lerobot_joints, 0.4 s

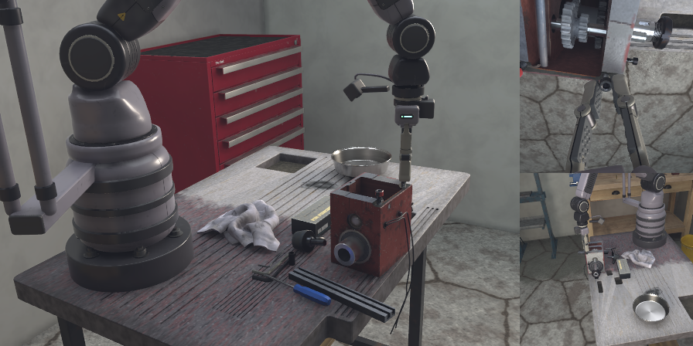R joints -1 45 104 0 31 -168, 446 7 146, 0 0 -100, 20 98 0, 11. Camera 289 -806 441, -8 94 -34, 100 6 -6
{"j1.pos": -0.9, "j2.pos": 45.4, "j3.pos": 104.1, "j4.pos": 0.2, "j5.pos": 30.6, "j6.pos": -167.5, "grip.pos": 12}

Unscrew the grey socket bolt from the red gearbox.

{"j1.pos": -0.8, "j2.pos": 45.4, "j3.pos": 104.1, "j4.pos": 0.3, "j5.pos": 30.5, "j6.pos": -165.7, "grip.pos": 28}
